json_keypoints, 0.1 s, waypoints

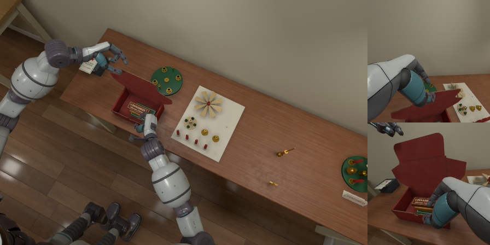R 648 -9 916, 1 68 -74, 100 -1 0, 14, tips 21 34 153, 23 82 155, 8 54 93. L 799 118 1139, 1 -71 -70, -100 0 -1, 16, tips 22 -33 153, 23 -83 155, 9 -55 93. Base. Camera 428 -371 2057, 26 13 -96, 43 -90 0
{"right": {"points": [647.4, -90.3, 1004.7, 631.3, -8.9, 916.4, 665.0, -9.3, 916.3], "thumb": [21.1, 33.8, 153.1], "index": [23.1, 81.7, 154.7], "middle": [8.3, 54.2, 93.1]}, "left": {"points": [798.2, 203.8, 1223.1, 781.1, 118.1, 1138.9, 816.9, 118.0, 1139.4], "thumb": [21.7, -32.8, 152.8], "index": [23.0, -83.4, 154.8], "middle": [8.7, -54.7, 92.9]}, "base": [0.0, 0.0, 0.000]}

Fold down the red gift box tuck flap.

{"right": {"points": [646.3, -72.4, 968.4, 631.5, 9.3, 880.0, 665.5, 8.5, 880.2], "thumb": [21.1, 33.6, 153.1], "index": [23.0, 82.1, 154.8], "middle": [8.2, 54.1, 93.2]}, "left": {"points": [799.4, 181.7, 1187.9, 782.2, 96.0, 1103.8, 818.0, 95.9, 1104.2], "thumb": [21.6, -32.7, 152.8], "index": [22.9, -82.9, 154.8], "middle": [7.9, -54.6, 92.8]}, "base": [-0.2, 0.4, 0.000]}
